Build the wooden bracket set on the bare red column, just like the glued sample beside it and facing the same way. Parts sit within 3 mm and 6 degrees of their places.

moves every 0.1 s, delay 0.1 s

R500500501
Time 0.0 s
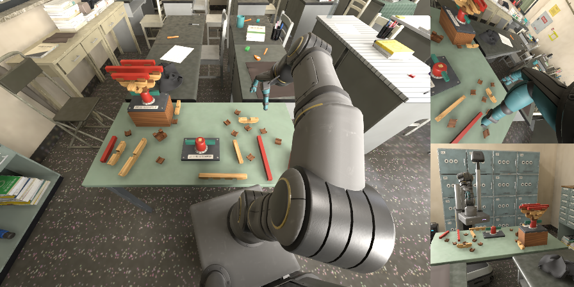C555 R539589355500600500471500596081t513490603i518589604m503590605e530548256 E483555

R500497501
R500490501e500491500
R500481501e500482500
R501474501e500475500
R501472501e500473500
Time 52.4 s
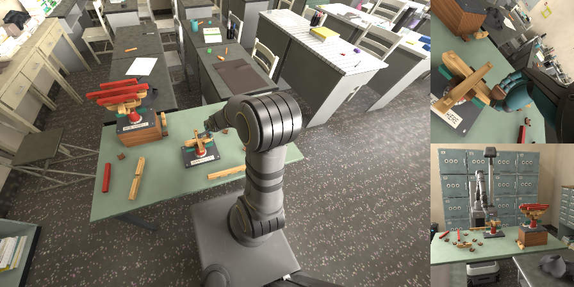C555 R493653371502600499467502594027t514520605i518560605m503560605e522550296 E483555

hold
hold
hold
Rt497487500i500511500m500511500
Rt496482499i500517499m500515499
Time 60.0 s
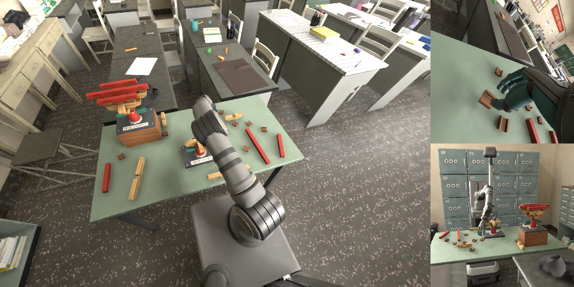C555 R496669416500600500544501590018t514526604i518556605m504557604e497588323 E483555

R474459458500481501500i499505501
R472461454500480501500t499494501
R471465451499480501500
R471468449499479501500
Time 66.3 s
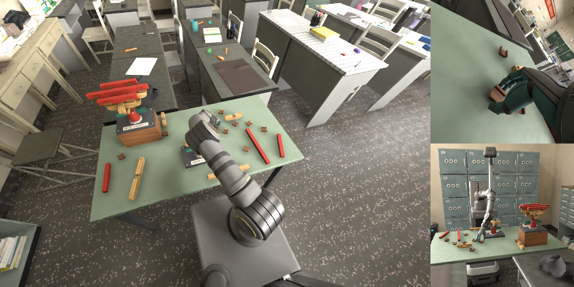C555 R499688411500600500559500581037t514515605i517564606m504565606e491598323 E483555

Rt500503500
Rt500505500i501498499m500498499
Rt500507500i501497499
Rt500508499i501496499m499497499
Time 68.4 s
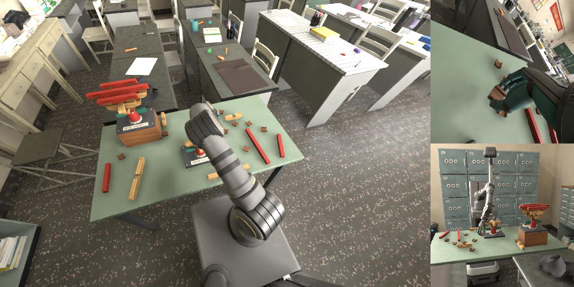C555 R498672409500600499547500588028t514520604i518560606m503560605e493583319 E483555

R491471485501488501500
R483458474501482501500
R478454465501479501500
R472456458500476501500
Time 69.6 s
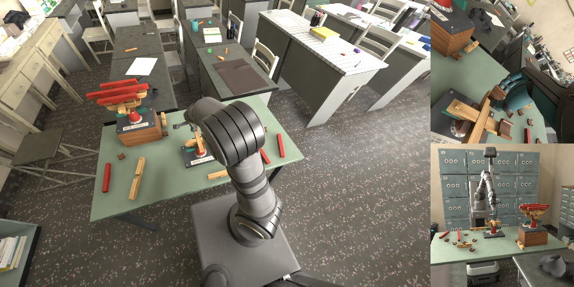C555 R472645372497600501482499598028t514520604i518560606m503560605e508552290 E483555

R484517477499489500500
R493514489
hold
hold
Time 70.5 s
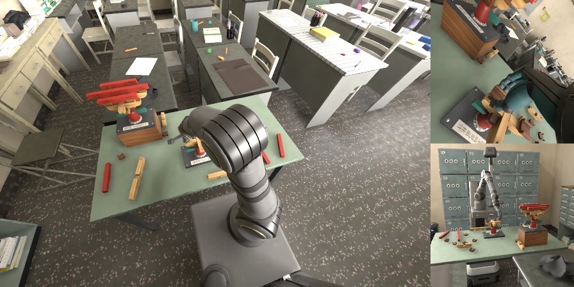C555 R465650362497600499466500594028t514520604i518560606m503560605e508551288 E483555

R501508501
R501508501
R501508500
R501507500
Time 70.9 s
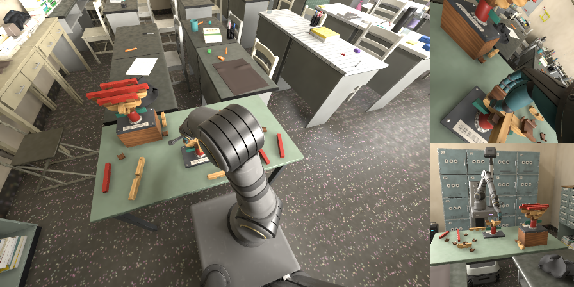C555 R465652362496600499466499594028t514520604i518560606m503560605e506552288 E483555

hold
R500502501
hold
hold
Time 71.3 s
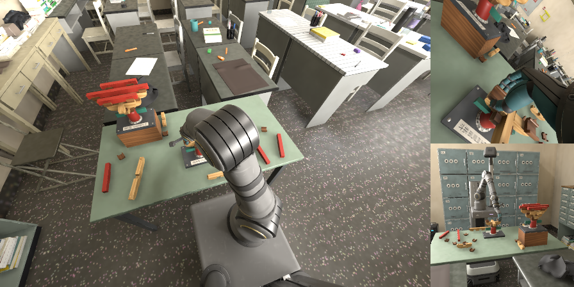C555 R465654362496600499466499594028t514520604i518560606m503560605e505553289 E483555

hold
Rt498494500i500507500m500507500
Rt497485500i500514500m500515500
R501500500t497483499i500518499m500515499
Rt498488499i500508499m500509499
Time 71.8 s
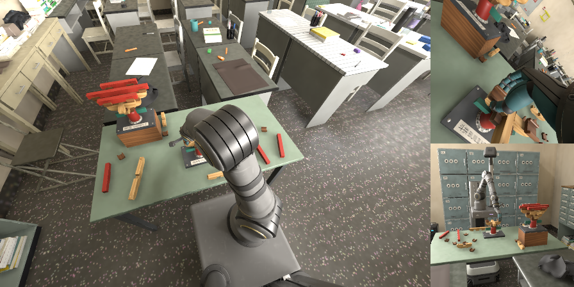C555 R465654362496600499466499594038t513515605i518566606m503566606e505553289 E483555

Rt499499500i500499500m500499500
Rt500504500i500494500m501496500
Rt500505501m501496501
hold
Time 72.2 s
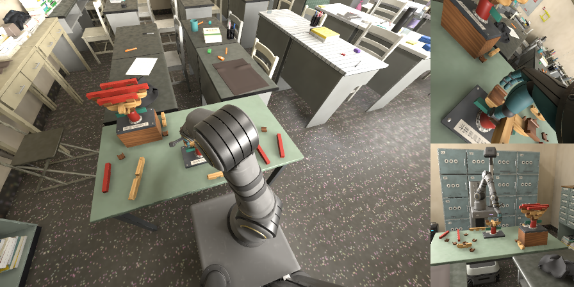C555 R465654362496600499466499594053t511507604i518572606m503572605e505553289 E483555

Rt500502500
Rm500499500
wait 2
R501490501t502499500
R504480503
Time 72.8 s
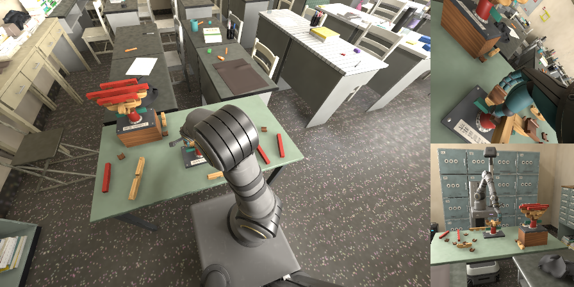C555 R465654362496600499466499594048t511510604i518570606m503570606e505553289 E483555

R515473511
R529473520
R543480530
R552488536
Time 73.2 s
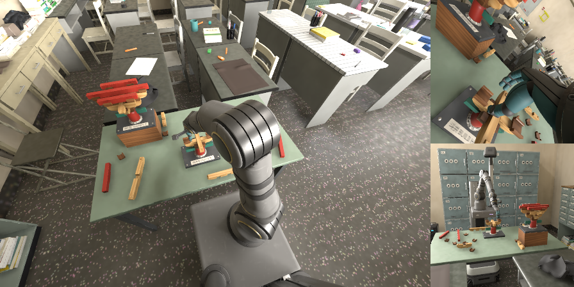C555 R471646366496600499466499594048t513509604i518570606m503570606e512550289 E483555

R557496540
R559501541500500500500
R560506541500498500500
R560510540500497499500
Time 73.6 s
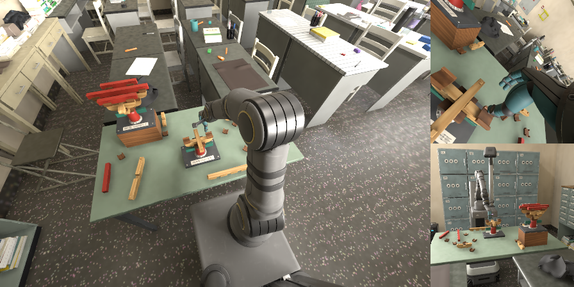C555 R489645379496600499466500594048t513509604i518570606m503570606e523550296 E483555

R559513540501496499500
R559515539501496499500
R558518538501495499500
R558520538500495499500
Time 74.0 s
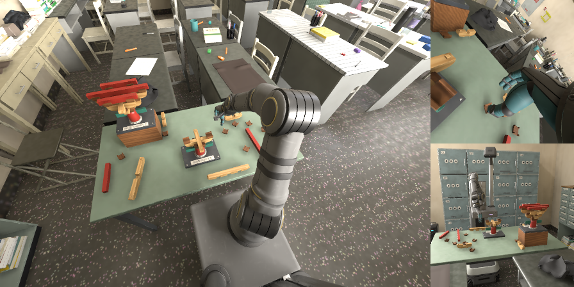C555 R508649392497600499462500592048t513509604i518570606m503570606e536556307 E483555

R557523537500495499500
R556525536500496499500
R555527535501496499500
R554529534501496499500
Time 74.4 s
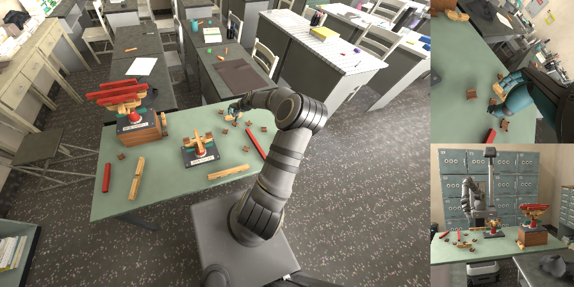C555 R527657405498600499456501590048t513509604i518570606m503570606e550567316 E483555

R552532534501495499500
R551535533501495499500
R547538530
R542538526
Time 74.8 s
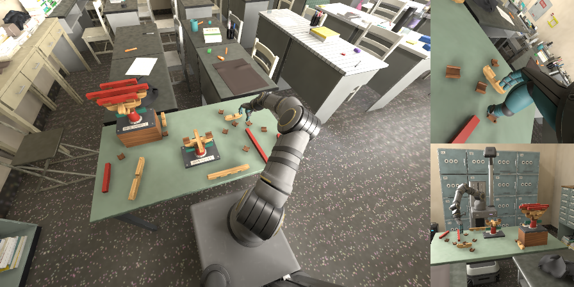C555 R544668416499600499451500587048t513509604i518570606m503570606e559584324 E483555

R531535519501500499500
R520528512
R509518507
R504508503
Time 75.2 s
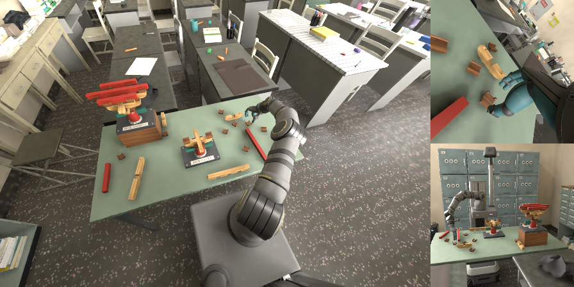C555 R554679422500600499450500587048t513509604i518570606m503570606e560602329 E483555

hold
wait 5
R499499500
hold
hold
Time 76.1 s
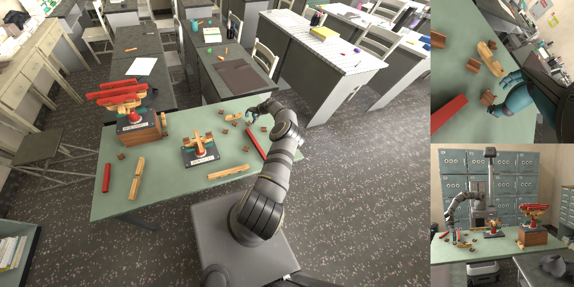C555 R555680423500600500451500587048t513509604i518570606m503570606e560604330 E483555

hold
R499505500
R499511500
R499517500
R499520500
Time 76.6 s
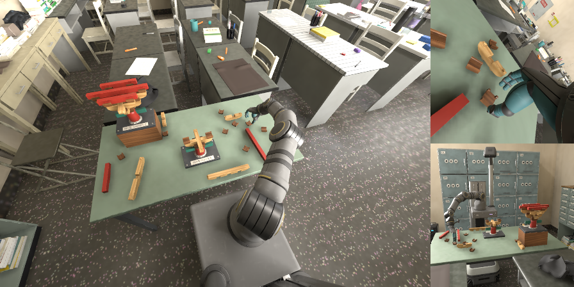C555 R555682423500600500451500587048t513509604i518570606m503570606e560605330 E483555

R499519500500499500500
R500516500
R500509500
hold
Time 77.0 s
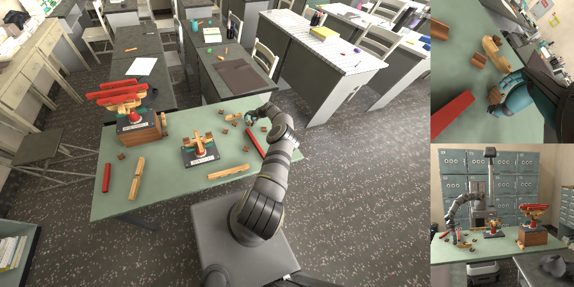C555 R554687423500600500450500587048t513509604i518570606m503570606e559610331 E483555

hold
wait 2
Rt501507500i500494500m500494500
Rt501511500i500490500m500490500
R500500500
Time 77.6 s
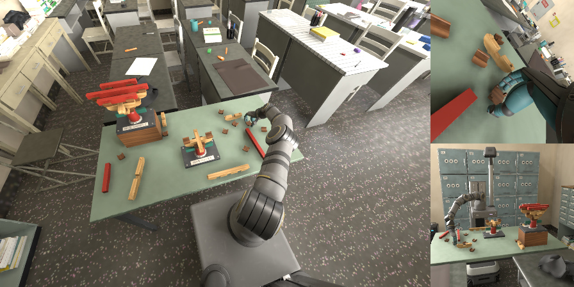C555 R554689423500600500450500587046t513510604i518569606m503569606e559611331 E483555

hold
hold
Rt501505500i500498499m500498499
Rt501507500i500497499m500497499
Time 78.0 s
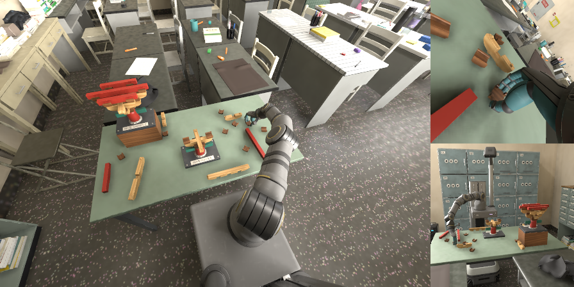C555 R555689423500600500450500587030t514518605i518561606m503561606e559611331 E483555

Rt501508499i500496499m500497498
Rt500509499i500495500m500496499
Rt500510498i500494500m500496499
Rt500511497
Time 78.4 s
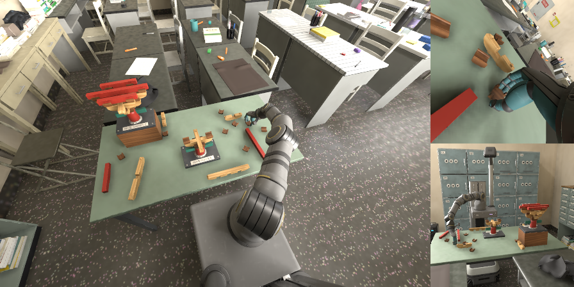C555 R555689423500600500450500587028t514520605i518561605m503560605e559611331 E483555

hold
hold
R500493500
R499486500
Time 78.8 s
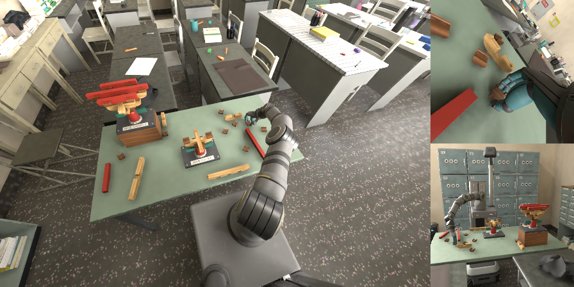C555 R555689423500600500450500587028t514520605i518561606m503560605e559611331 E483555

R493479497
R486476493
R476474487
R469473483
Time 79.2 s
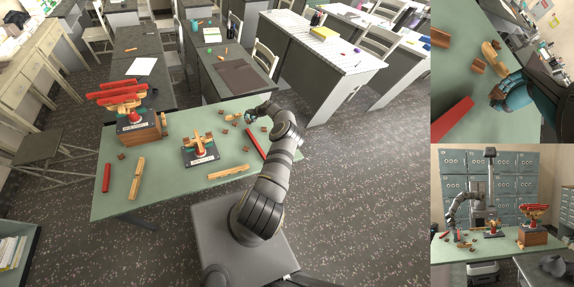C555 R552682422500600500450500587028t514521605i518561606m503561605e560605330 E483555

R467476481
R470480483499501500500
R480488488
hold
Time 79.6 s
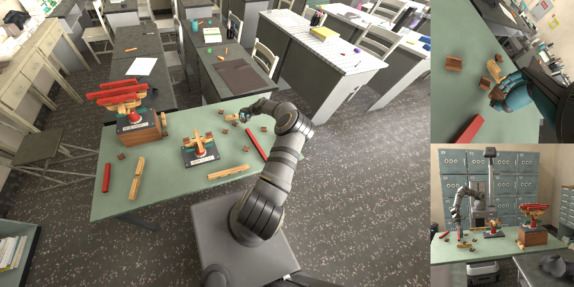C555 R542675416500600500451500587028t514521605i518561606m503561605e559590327 E483555

R497498498
hold
hold
hold
R488493493500501501500
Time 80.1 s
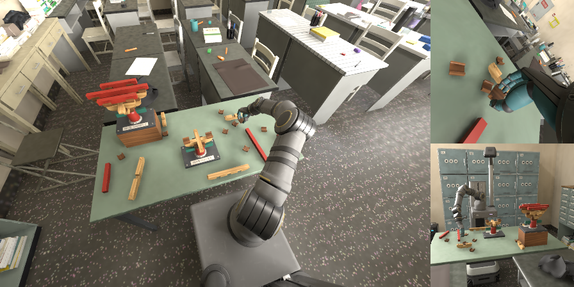C555 R540674415500600499451501587028t514521605i518561606m503561605e558588326 E483555

R474485486500502501500
R459477478500503501500
R451474473500504501500
R446473471499504502500
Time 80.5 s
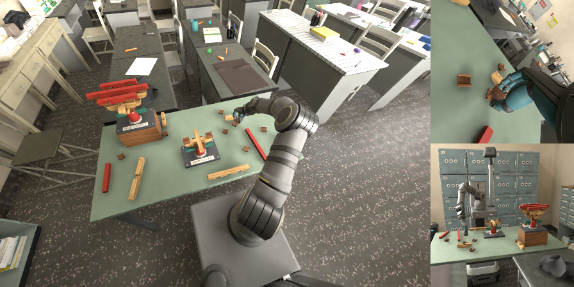C555 R531669410499600500453500588028t514521605i518561606m503561605e556581324 E483555

R445473470499504502500
R443473470499504502500
R443474469499504502500
R443475469499504502500
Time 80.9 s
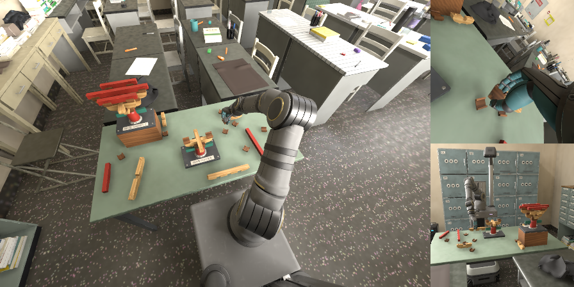C555 R512660400497600499457499590028t514521605i518561606m503561605e545567318 E483555

R443476470499504502500
R442477470500505501500
R442478471500505501500
R443481472500504500500
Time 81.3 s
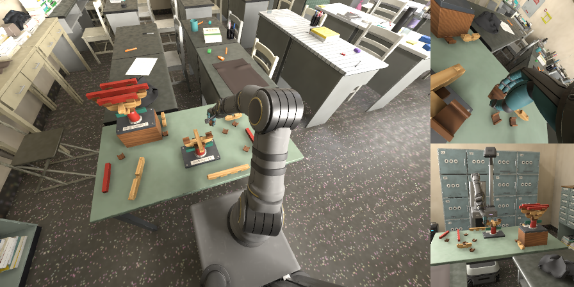C555 R493652390496600499462499593028t514521605i518561606m503561605e531558310 E483555

R448486474499504500500
R459497480
R473506487
R487508494500500500500
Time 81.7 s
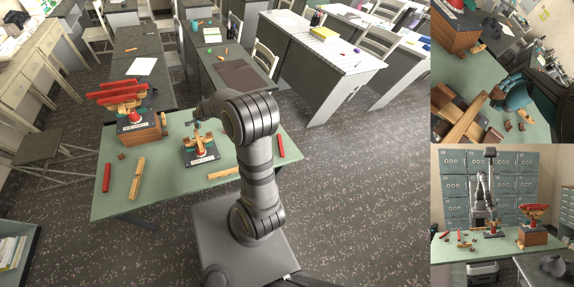C555 R478648382495600499466500594028t514521605i518561606m503561605e516554302 E483555

R495505498
hold
hold
hold
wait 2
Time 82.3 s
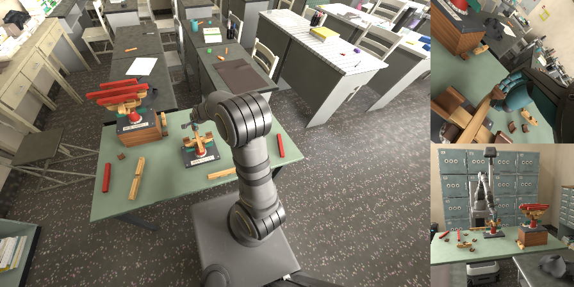C555 R474650380496600499466500594028t514521605i518561606m503561605e513555301 E483555

R501500501
hold
hold
R501500500
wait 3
R501503500
R501507500501500501500
R501509500
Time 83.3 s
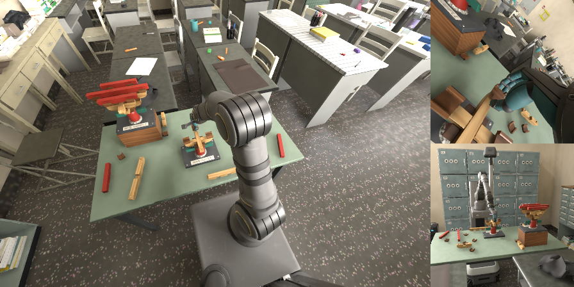C555 R474651380496600499466500594028t514521605i518561606m503561605e513555301 E483555

R501508501
R500507501
R500507500
hold
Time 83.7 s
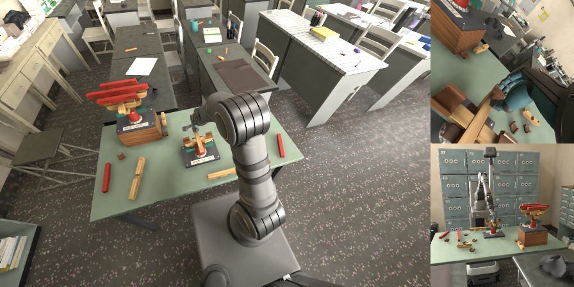C555 R475653380495600500466499594028t514521605i518561606m503561605e513556303 E483555

hold
hold
hold
Rt497487500i500511500m500511500
Rt497483499i500518499m500515499
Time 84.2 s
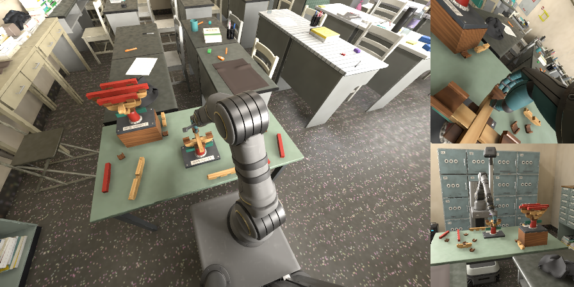C555 R475655380495600500466499594028t514521605i518561606m503561605e513556304 E483555

Rt497482499i500518499m500515499
Rt498491499i500505499m500506500
Rt499501500i500495500m500498501
Rt500505500i500493500m500495500
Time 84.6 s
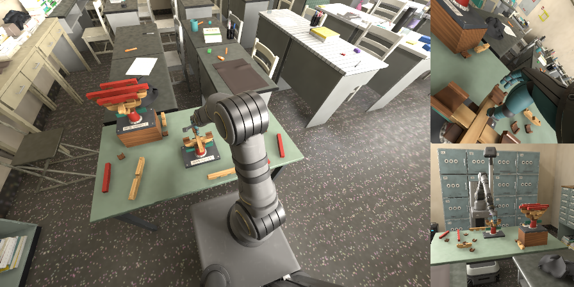C555 R475655380495600500466499594060t511504604i518578605m503575605e513556304 E483555

Rt501506500i500495500m500495500
hold
hold
hold
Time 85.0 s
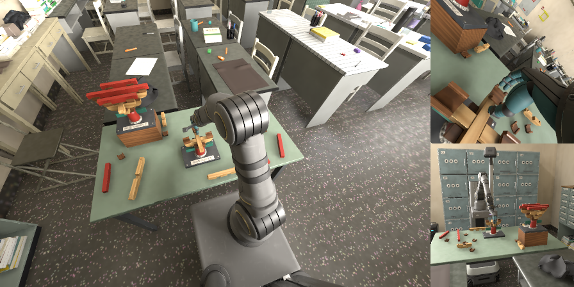C555 R475655380495600500466498594048t511510604i518570605m503570605e513556303 E483555

R501490501t501499501
R503480501
R515472501500499500500
R529473501500497500500
R544482501499493499500
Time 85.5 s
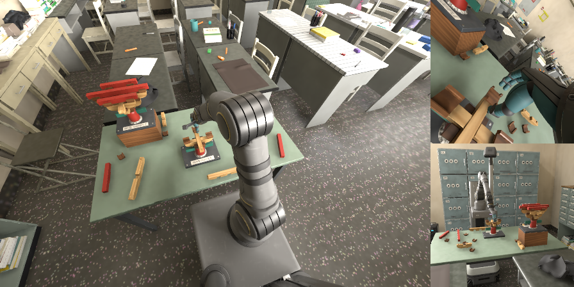C555 R476650380495600500466498594049t512509605i518570605m503570605e515554301 E483555

R551493500499488499500e547496500
R556503499499483498500e550501504
R561512498500480499500e555506506
R566518497501478499500
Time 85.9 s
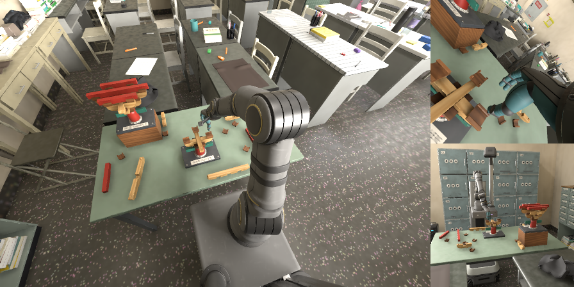C555 R491646380496600498455500589049t512509605i518570605m503570605e529552300 E483555

R567523495501477499500
R566527494501477499500
R565532493501477498500
R563536492501477498500
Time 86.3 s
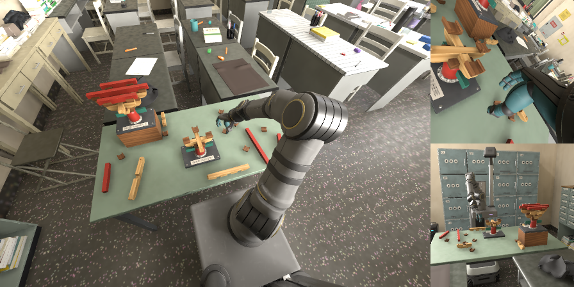C555 R513653379498600498434500575049t512509605i518570605m503570605e549557303 E483555

R561540491501477498500
R556542491501481499500
R550545491500488499500
R540543491
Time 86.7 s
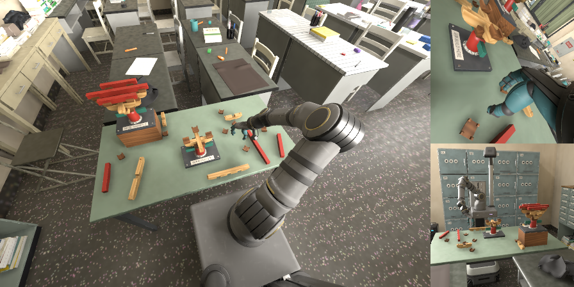C555 R533666376500600500417500555049t512509605i518570605m503570605e565568306 E483555

R528537493
R517527495
hold
hold
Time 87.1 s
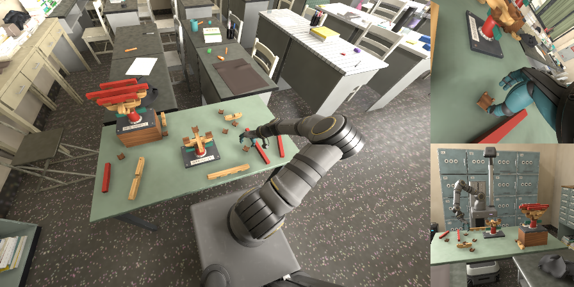C555 R544679374500600499414500551049t512509605i518570605m503570605e573577307 E483555

R500501500
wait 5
R499500500
hold
hold
hold
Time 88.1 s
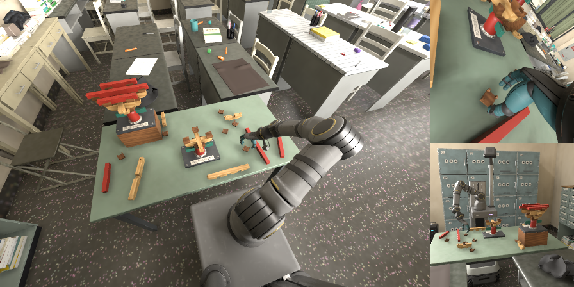C555 R545680373500600499414501551049t512509605i518570605m503570605e573578308 E483555

R499505501
R499512501
R499517501
R500519501
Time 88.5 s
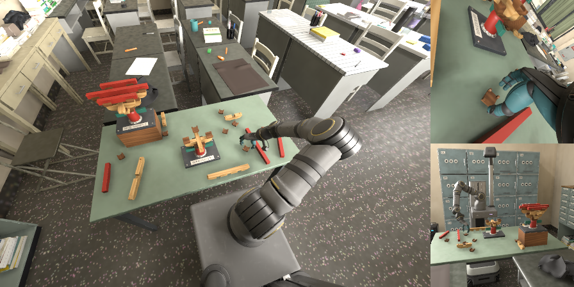C555 R545683373500600499414501551049t512509605i518570605m503570605e574579308 E483555

R500517500
R500515500
R500509500501500500500
R500505500
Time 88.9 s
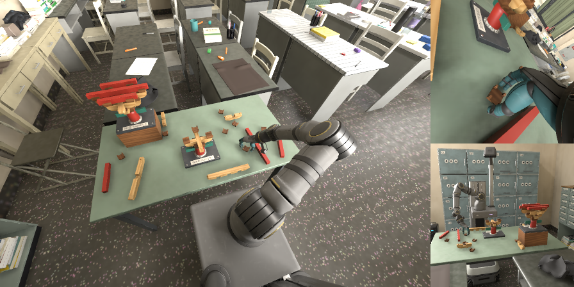C555 R545688373500600499414501551049t512509605i518570605m503570605e575583310 E483555

hold
hold
hold
Rt502511500i500490500m500490500
Rt502512500
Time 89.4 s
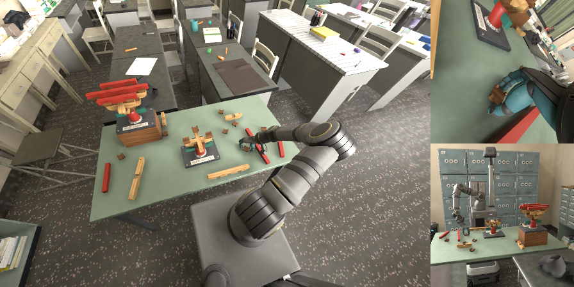C555 R545689373500600500414500551048t512509605i518570605m503569605e576584310 E483555

hold
hold
Rt501504499i500498500
Rt501506499i500497500m500498500
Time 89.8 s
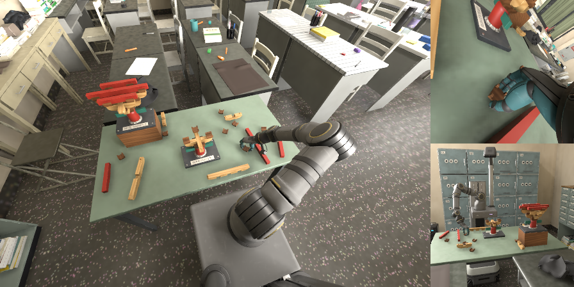C555 R545689373500600500414500551030t514519605i518561605m503561605e576584310 E483555

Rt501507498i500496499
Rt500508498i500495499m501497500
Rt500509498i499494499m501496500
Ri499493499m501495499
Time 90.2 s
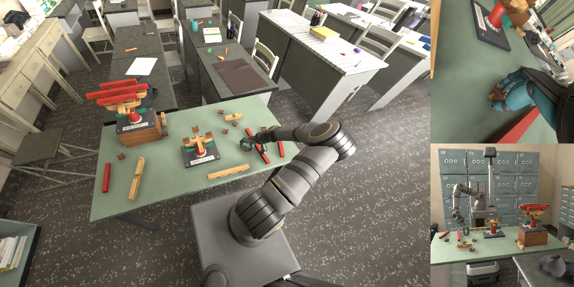C555 R545689373500600500414500551028t515520604i518561605m503561606e576584310 E483555

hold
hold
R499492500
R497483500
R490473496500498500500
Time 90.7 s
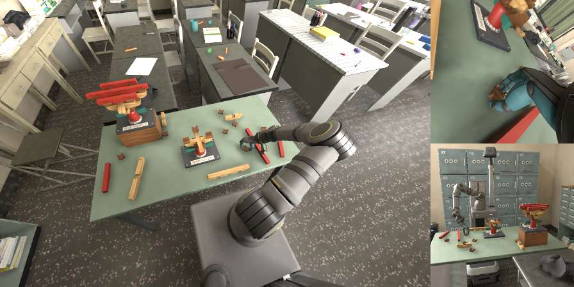C555 R545688373500600500414500551028t514520604i517560605m504560606e576584310 E483555

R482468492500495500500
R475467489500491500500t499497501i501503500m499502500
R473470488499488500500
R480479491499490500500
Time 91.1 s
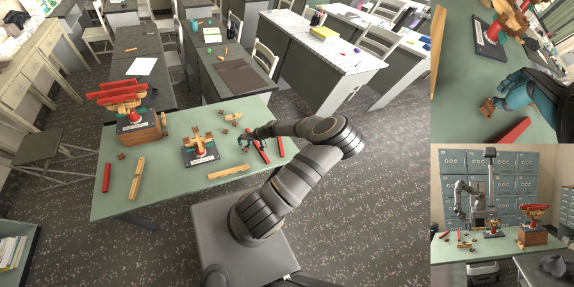C555 R539677371501600501411500546020t514525604i517557605m504558605e573576307 E483555

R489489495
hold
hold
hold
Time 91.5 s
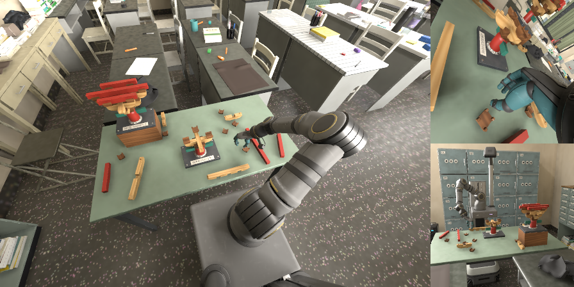C555 R535673369501600500408501539026t513521605i518560605m503560605e570572306 E483555

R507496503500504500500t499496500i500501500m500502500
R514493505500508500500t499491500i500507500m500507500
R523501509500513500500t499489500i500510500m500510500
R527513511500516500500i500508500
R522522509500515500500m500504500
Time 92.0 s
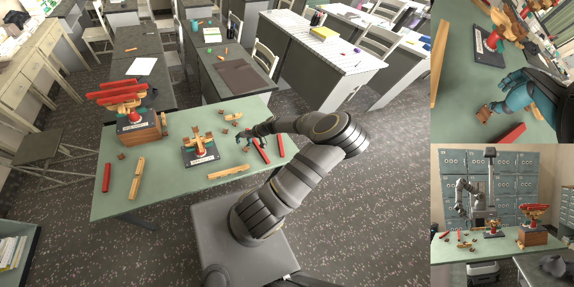C555 R538672370500600500411500546039t513514605i518566605m503566605e570571305 E483555

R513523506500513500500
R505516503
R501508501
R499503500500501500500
